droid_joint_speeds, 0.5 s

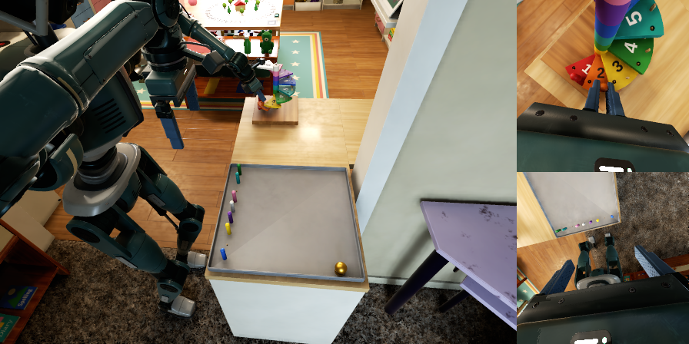R joints 129 38 -93 114 -53 97 -103, 332 -120 469, 0 0 -100, 0 -100 0, 110. L joints 66 87 -98 102 -128 43 66, 412 532 112, 39 23 -89, 51 -86 0, 12. Torso joints 455. Base. Camera 531 -546 801, -10 67 -74, 99 10 -4

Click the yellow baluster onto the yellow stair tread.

[0.00, 0.00, 0.00, 0.00, 0.00, 0.00, 0.00, 0.00, 0.01, 0.01, 0.01, 0.02, 0.01, 0.02, -0.01, 0.75, 0.000, 0.000, 0.000, 0.000]
